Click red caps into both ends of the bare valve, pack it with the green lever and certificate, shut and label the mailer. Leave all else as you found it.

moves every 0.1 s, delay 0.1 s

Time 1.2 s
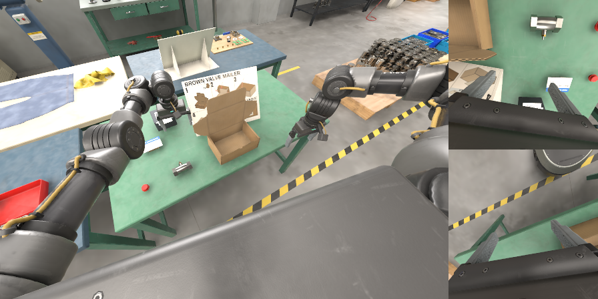C557 R586644351500600500405500469110e630550319 L447638370500600500405500469110e433580305

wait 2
L500501501501499499500
L500501504502498497500
L499502507504497495500e494503499
L499502509506496493500e491504498
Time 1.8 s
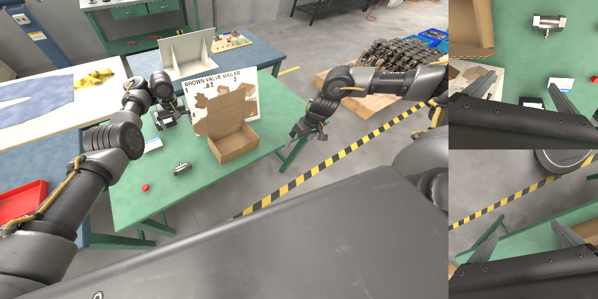C557 R586644351500600500405500469110e630550319 L447638371504600503406505467110e431581305

L500503511507496491500e490507497
L500502514508495489500e488509496
L500501516510494488500e486511495
L500499517511494486500e484512493
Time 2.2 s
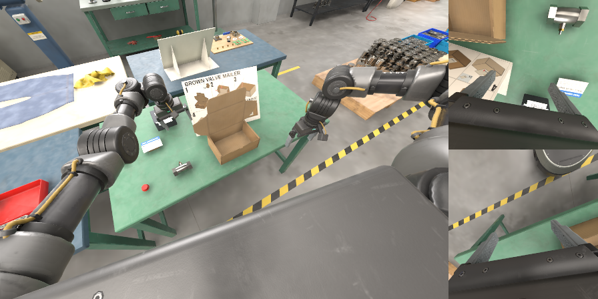C557 R586644351500600500405500469110e630550319 L447639377518597516411523461110e426584303

L501496516512495485500e482513492
L501493516513496484500e480513491
L502491514513497482500e479515489
L502487512513498481500e479515488
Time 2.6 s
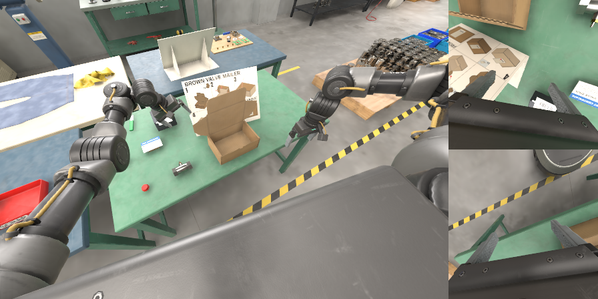C557 R586644351500600500405500469110e630550319 L448637383535588532420546462110e421588301

L504485507513500480500e478516486
L504474505515502481500e475513486
L502451505518506484500e471502489
L503422503522511489500e465486494
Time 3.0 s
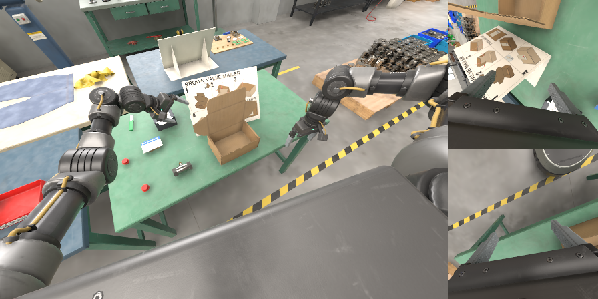C557 R586644351500600500405500469110e630550319 L449628387557567547436573475110e411594295

L510409491523516493500e462476496
L518414473520521495500e462472495
L524431455514525496500e464471494
L525448441508527498500e465470492
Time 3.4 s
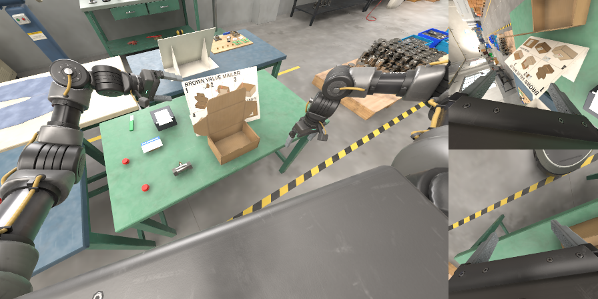C557 R586644351500600500405500469110e630550319 L454593380575546547442581513110e396586293

L522465430503528500500e468473490
L517479424498528501500e470473488
L511491423494527503500e472472487
L500505440494519507500e476475487
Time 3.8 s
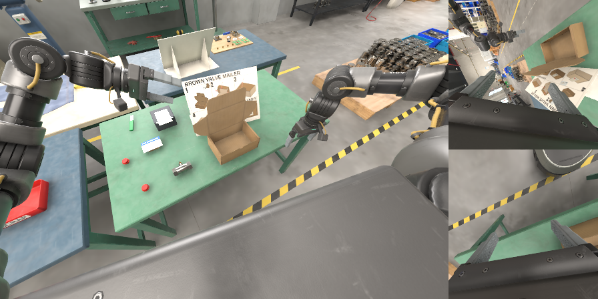C557 R586644351500600500405500469110e630550319 L463580351588545516452580536110e382575289

L487522476499506512500e481479489
L477531510505494514500e485485491
L473531526507489514500e489489492
L473526526507489513500e492491494
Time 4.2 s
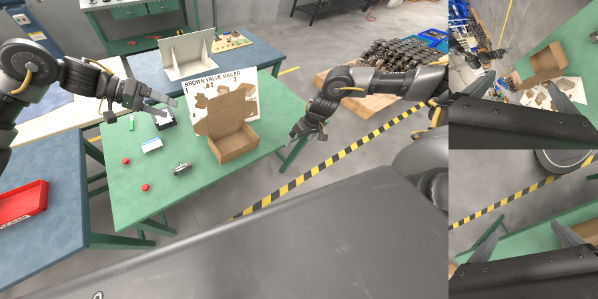C557 R586644351500600500405500469110e630550319 L455591345578561516438569538110e372565283

L478518519506492510500e494492496
L484512512504494507500e496495498
L491506507503496504500e498499499
Le498499498
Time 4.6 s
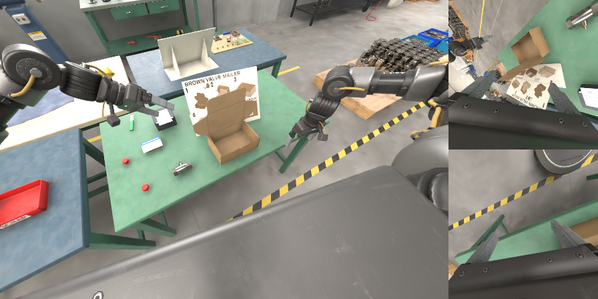C557 R586644351500600500405500469110e630550319 L448596351569568526428560536110e370563282

hold
L500500500
hold
R499499499500499500480
R495500498500494500500
R490500497500487500500
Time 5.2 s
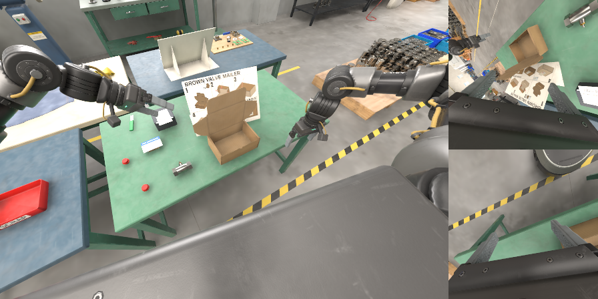C557 R585644351500600500405500468109e630550319 L448597352568568527428559536110e370563281

R483500495500478499500
R477500494501470499500
R473500493500465499500
R472500492500463499500e481498517
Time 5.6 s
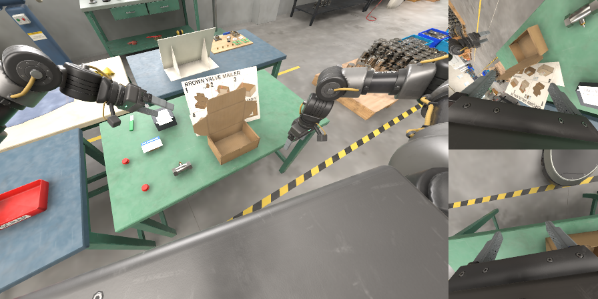C557 R578644349501600501423501437090e625550324 L448597352568568527428559536110e370563281

R471500491500462499500e479496518
R471500492500463499500e478495518
R471500492499463499500
R471500492499463499500
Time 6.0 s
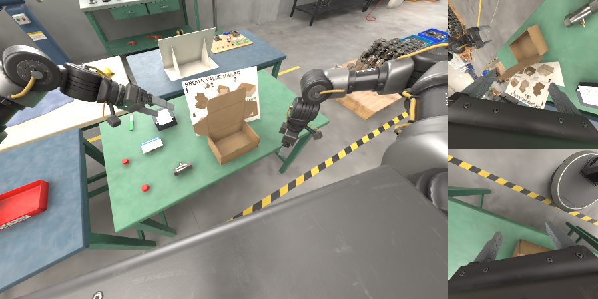C557 R567644346502600501462502408090e617549330 L448597352568568527428559536110e370563281

R470499493499463500500
R470500493499463500500
R470500492500462499500
R471500493500463499500e469498515
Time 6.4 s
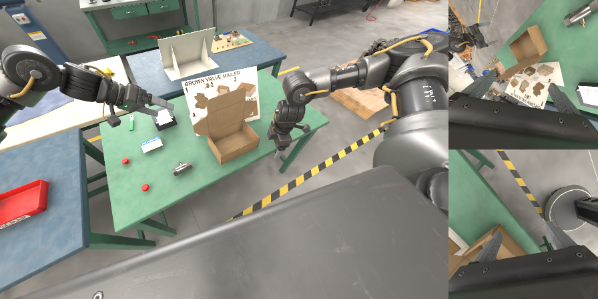C557 R552644342502600501523501403090e603548339 L448597352568568527428559536110e370563281

R471500493499463499500e468496514
R470501493499463499500e468499513
R470501493499463499500e467499512
R470501494499463500500e467499509
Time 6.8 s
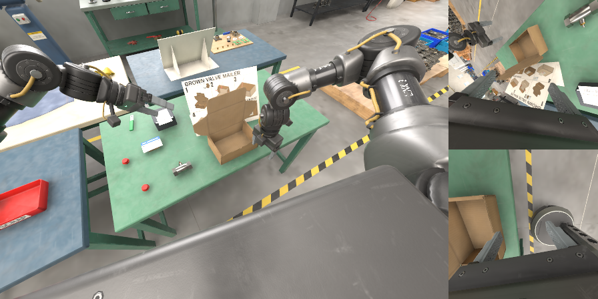C557 R541645340503600502566499425090e593548344 L448597352568568527428559536110e370563281

R469502494499463500500
R470503493499462499500
R469501494499462500500
R470503493499463500500
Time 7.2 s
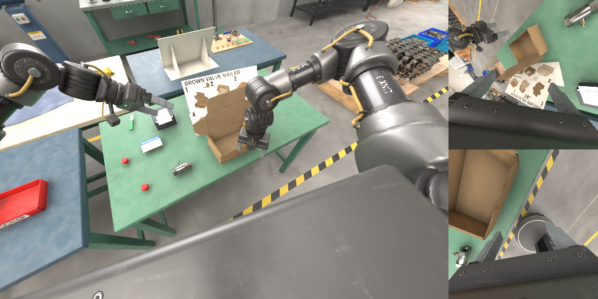C557 R528645337503600502596498472090e578547348 L448596352568568527428559536110e370562281

R469503493499463500500
R470503494499464499500e464500502
R470504494499463499500e465499501
R469505494499462500500e468500500
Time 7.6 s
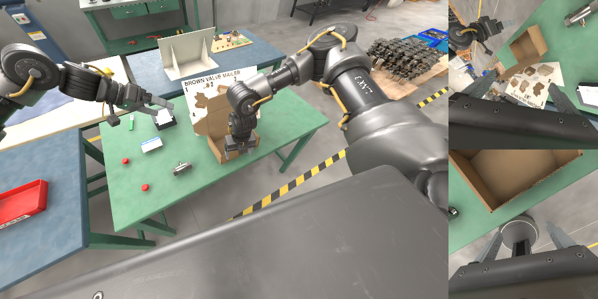C557 R513647334503600502594496533090e560549350 L448597352568568527428559536110e370563281

R469506494499463500500e469502499
R469506494499463500500e467502497
R470507494499463500500e468501496
R469507494499462501500
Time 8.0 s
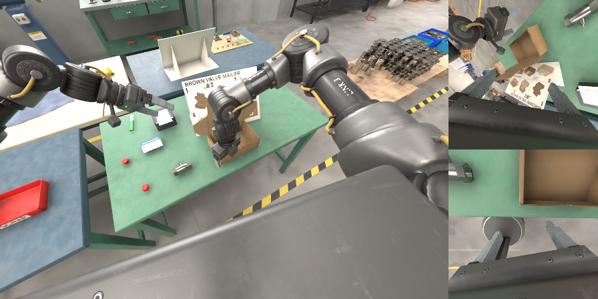C557 R500650332503600501563497578090e546549348 L448597352568568527428559536110e370563281

R469507495499462501500
R470508494499463500500
R470509494499463500500
R470510495499463501500
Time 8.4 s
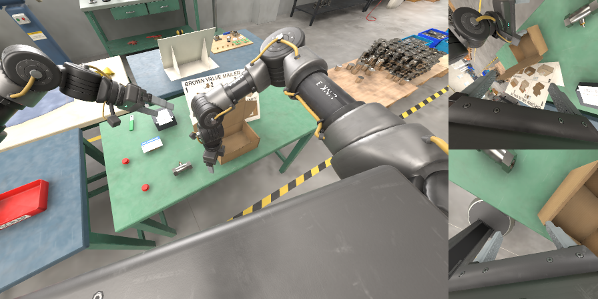C557 R487653329502600501511499599090e532551345 L448597352568568527428559536110e370563281

R471511495499464501500
R474510495499467501500
R481508496500476501500
R487505498500484501500
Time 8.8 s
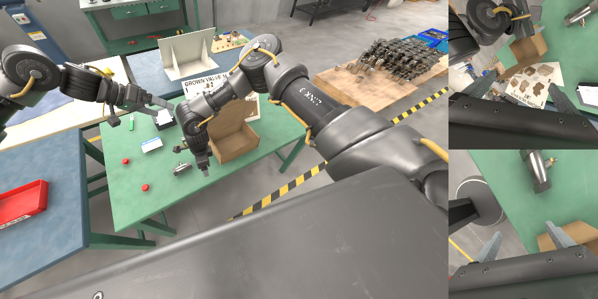C557 R477657328501600500466501594090e524552342 L448597352568568527428559536110e370563281

R494502499
R499501500500498500500
hold
hold
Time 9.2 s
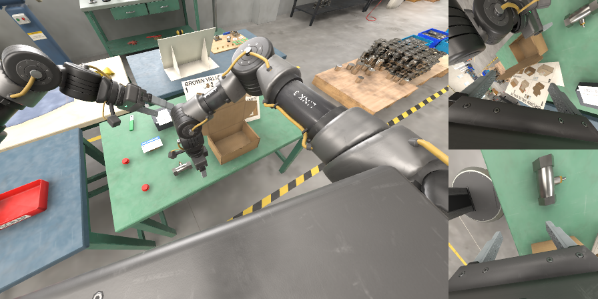C557 R473659327500600500453500588090e520553341 L448597352568568527428559536110e370563281

R500499500
L500499500
Re500497500 Le501501502
Re500498500 Le501502502
R500499499e501500501 Le500504501
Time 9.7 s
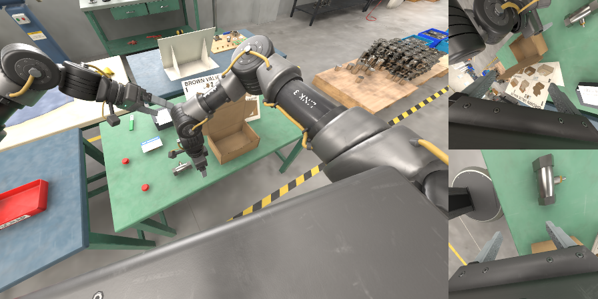C557 R473658327500600500453500588090e520551341 L448595352568568527428559536110e370563282

Re502502501 Le500504502
Re503503501 Le500504502
Re503503501 L500498500e501505503
Re503503501 Le501507503
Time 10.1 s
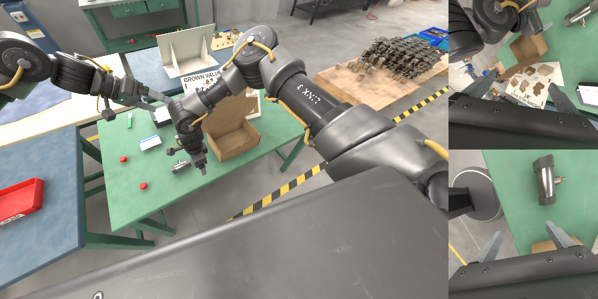C557 R473651327500600500453500588090e521547341 L448589352568568527427559536110e370559282

Re504503500 Le502506503
R500500500500500500500e504504500 Le502506503
R500499500e504504500 Le502506503
Re503503499 Le502506502
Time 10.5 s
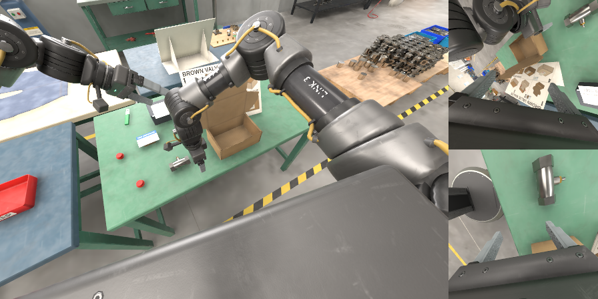C557 R473644327500600500453500588090e522541341 L448582352568568527428559536110e371554283

Re503504499 Le502506502
Re503505499 Le502506502
Re503505499 Le503505502
Re503505499 Le503505502
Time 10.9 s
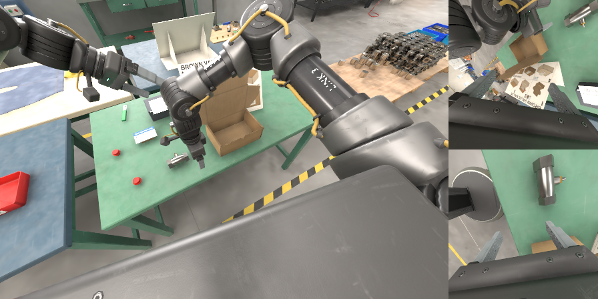C557 R473635327500600500453500588090e524535341 L448573352568568527428559536110e372549284

Re503504498 Le503505502
Re504505498 Le503506502
R500500500e504505498 Le504506502
R500500500e503505498 L501500500e504505502
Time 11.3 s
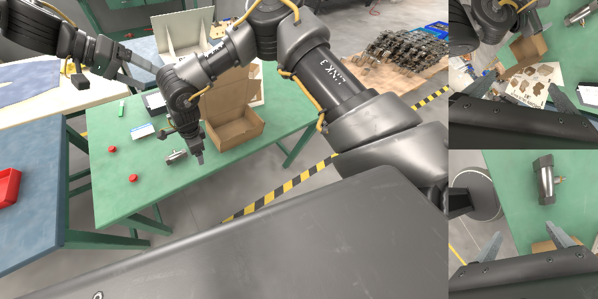C557 R473628327500600500453500588090e525529340 L448566352568568527428559536110e372543284

Re503505497 Le504505501
R500501500e503505497 Le504505501
Re503504498 Le503504501
Re502503499 Le502502501
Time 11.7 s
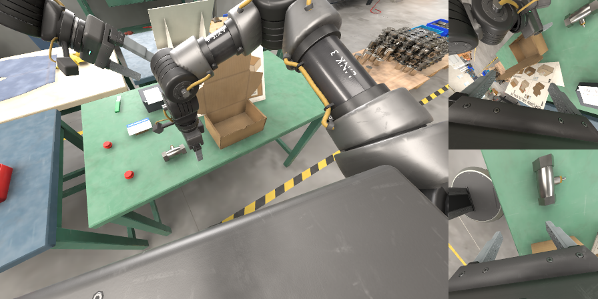C557 R473620327500600500453500588090e527523339 L448558352568568527428559536110e374538285

hold
Re501501499 L500501500e501501500
hold
hold
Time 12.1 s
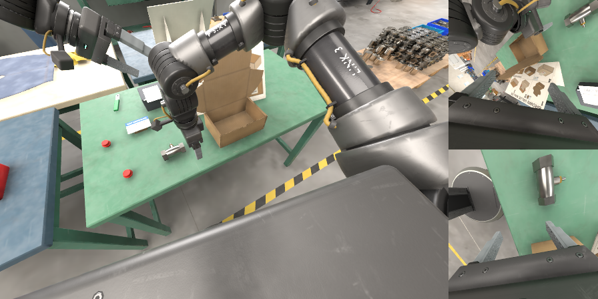C557 R473618327500600500453500588090e527521339 L448556352568568527428559536110e374536285

hold
hold
R491501503499500503500 L492506499501502503460e497494496
R480500507499500505500 L483512498502505506460e494488492
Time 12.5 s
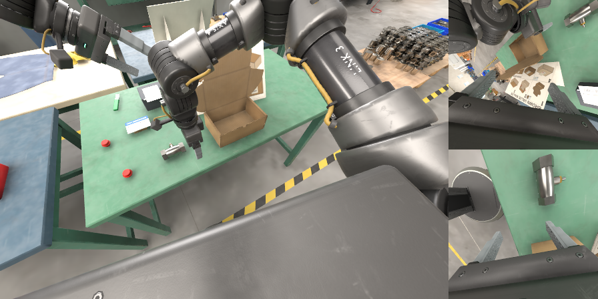C557 R471618328498600499453500588090e527522339 L447557352568569527427557538110e374535284

R466498512499500506500 L469521497503508511460e491479486
R455497516499500505500 L458529497504511515460e491474483
R453497516500500500500 L449534496505513517460e494472484
R458499514501500495500 L447536496504514518472e498479490
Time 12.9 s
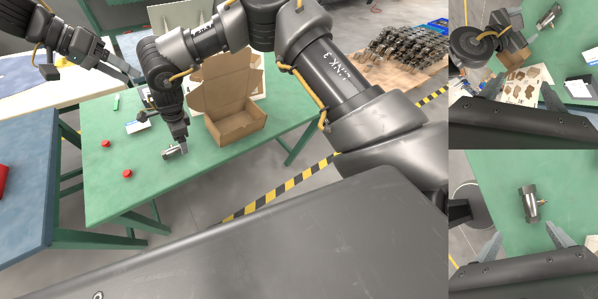C557 R457617333493600498453499588090e521524337 L433567351558578522424543549068e371528280

R470502510502500495500 L446537496504515519500e502481494
R484505505502500496500 L447536496503516519500e505486498
R495504503 L448536496502517519500e506492502
L450537496501517518500e507498507
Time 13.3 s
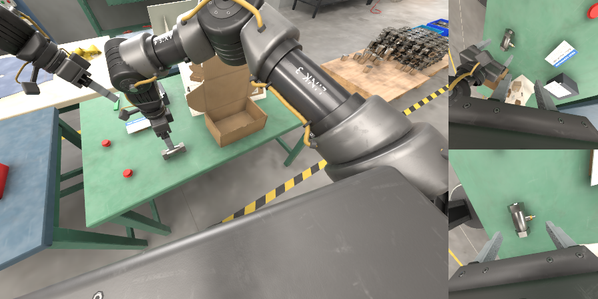C557 R446618337500600499453501588090e504527327 L408584349538591514432517571048e372520277

L449538497500517517500e508501509
R500501500 L450539497499517517500
L451541496498518517500
L456543496497518517500
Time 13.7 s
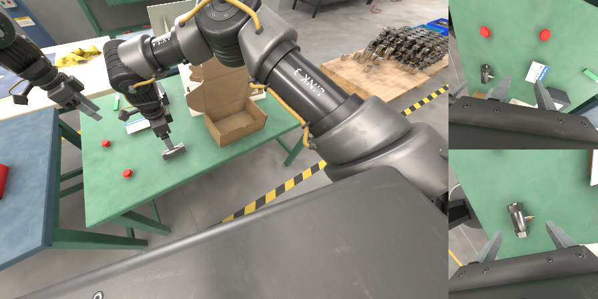C557 R446619337500600500453500588090e504527327 L388599348520598507447505585048e374521280

L464544497497516515500
L474541499497513512500
L485532499498509508500
L494520500499505504500
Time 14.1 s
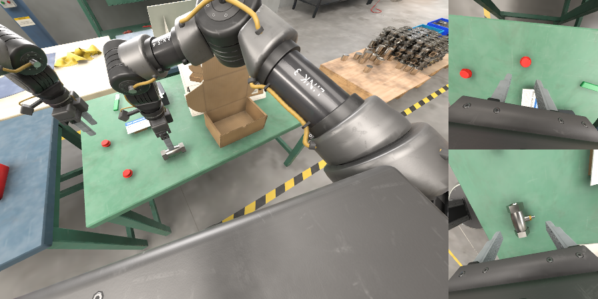C557 R446619337500600500453500588090e504527327 L374617347502600500468500595048e379529287

L499510499
hold
L501501500
hold
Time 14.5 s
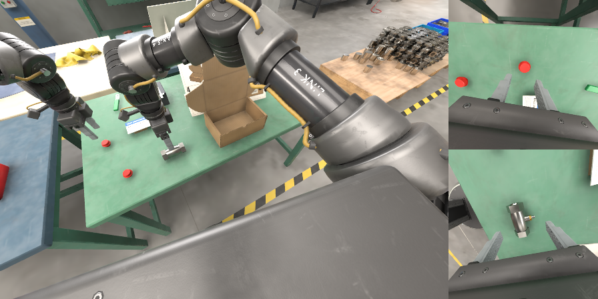C557 R446619337500600500453500588090e504527327 L373620347500600500469500595048e379531287

hold
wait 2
R500507499 L499506500
R500517500 L497514500
R500529501500499500500 L496525500e496520501
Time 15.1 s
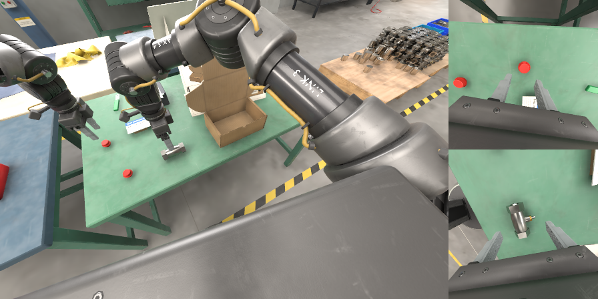C557 R446621337500600500453500588090e504528328 L373622347500600500469500595048e378532288

R500537501 L496533500e496527502
R499536500 L497533500
R500529500 L499526500
R500518500 L501515499
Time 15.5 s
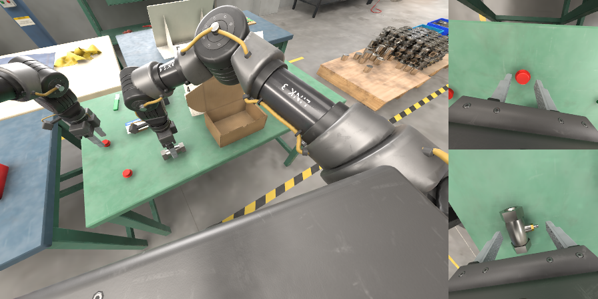C557 R446636337500600500452500588090e502539328 L371636346500600500469501595048e378543289

R501509500 L501506499
L500502500
R500501499500499500500 L500501500
R500500500
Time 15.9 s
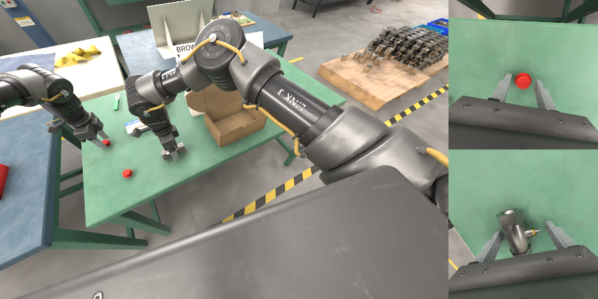C557 R446639337500600500452500588090e501541328 L371638347500600500469500595048e378544289

R500499500500500500460 L500499500500500500460
R500499500500500500460 L500499500500500501460
R500500500500500500460 L500500500500500501460
R501500500500500500460 L501500500500500500472
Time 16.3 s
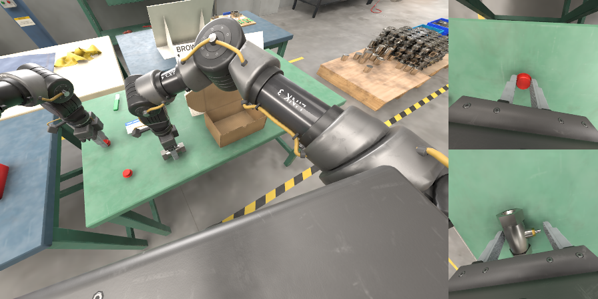C557 R446639337500600500452500588066e501541328 L371637347499600500469500595026e378544289

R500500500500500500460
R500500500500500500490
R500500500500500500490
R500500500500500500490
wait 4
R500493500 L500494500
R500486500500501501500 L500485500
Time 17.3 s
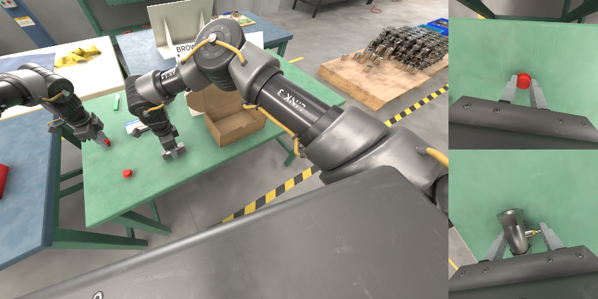C557 R446639337500600500452500588065e501540328 L372637346500600500469500595026e378544289

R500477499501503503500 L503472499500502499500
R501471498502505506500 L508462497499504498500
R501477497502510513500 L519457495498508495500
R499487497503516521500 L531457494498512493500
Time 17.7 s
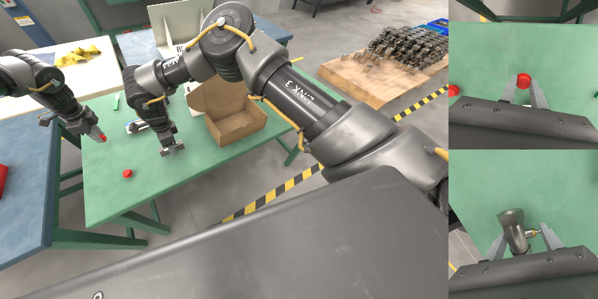C557 R446630337493600502457495590065e510534333 L374625346502600499473501596027e378534287

R499495497503520526500 L543462493498515491500
R499497497502521529500 L551468492497516489500
R499498495500521531500 L556473490498517489500
R499497495498520532500 L559476489499517489500e506485500
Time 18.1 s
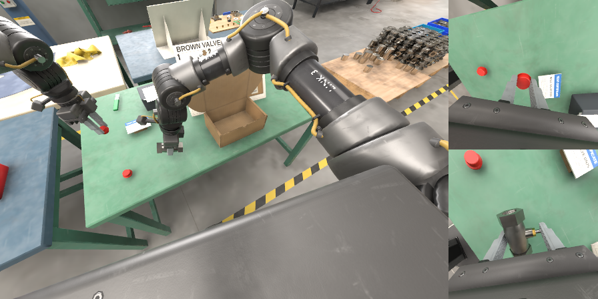C557 R445628336463592512485481597065e526539342 L389611343513599495492506600026e379527286

R499497495497519533500 L560479489499517488500e507487501
R500496495496517533500 L560482489499516488500
R501499496495515531500e551568500 L560490489500516488500
R501501497495513528500e547578489 L558498489501515488500
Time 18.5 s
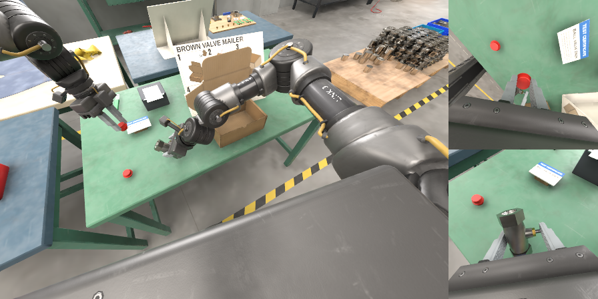C557 R445627334429566525521486597065e547559348 L414602339527596489518506598026e381522286

R501505499497509521500 L547509489501512489500
R502507500499505513500e522552483 L536517490501509492500
R501504501500502507500e511529489 L523519493501505495500
R500502500e503511495 L512516496
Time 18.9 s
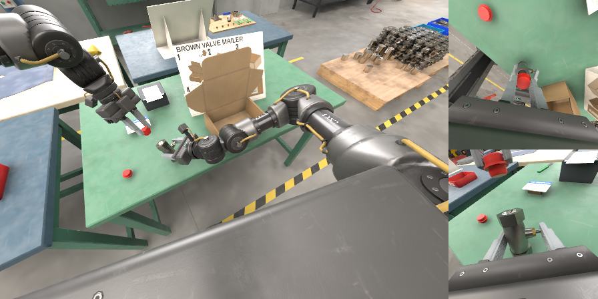C557 R445629334416543534537500593065e562588342 L435606334538591484537501593026e382528289

R500503499500500500500 L505510498
L502505500
hold
hold
